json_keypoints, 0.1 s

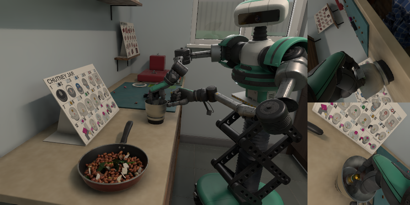R 552 -53 885, 1 0 -100, 90 -44 1, 4, tips 14 33 124, 16 59 125, 6 45 63, -10 43 56, -22 42 51. L 483 -51 893, 95 3 -31, -2 100 1, 12, tips 15 -28 124, 15 -65 125, 6 -45 62, -10 -43 56, -22 -42 51. Base. Camera 800 934 1244, -22 -92 -32, -97 22 3
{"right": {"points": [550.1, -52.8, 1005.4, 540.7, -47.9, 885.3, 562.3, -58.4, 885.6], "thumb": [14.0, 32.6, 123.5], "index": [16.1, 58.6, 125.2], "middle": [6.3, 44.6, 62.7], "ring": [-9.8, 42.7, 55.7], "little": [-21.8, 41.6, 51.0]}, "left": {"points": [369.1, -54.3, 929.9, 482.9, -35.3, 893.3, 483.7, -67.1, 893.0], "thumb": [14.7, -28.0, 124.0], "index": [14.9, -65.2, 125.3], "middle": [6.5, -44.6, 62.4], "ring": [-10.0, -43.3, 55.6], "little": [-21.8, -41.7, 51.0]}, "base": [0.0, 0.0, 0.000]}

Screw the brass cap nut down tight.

{"right": {"points": [550.4, -52.9, 1006.1, 541.9, -48.3, 886.1, 559.5, -57.7, 886.2], "thumb": [27.2, 68.7, 105.4], "index": [22.8, 27.3, 108.2], "middle": [6.3, 44.7, 62.7], "ring": [-10.7, 42.3, 55.8], "little": [-21.3, 41.2, 51.5]}, "left": {"points": [369.4, -54.9, 929.9, 483.3, -41.1, 893.3, 483.9, -61.1, 893.1], "thumb": [19.6, -63.3, 108.8], "index": [21.5, -29.8, 108.4], "middle": [6.4, -44.2, 62.7], "ring": [-10.3, -42.7, 55.8], "little": [-21.2, -41.1, 51.1]}}
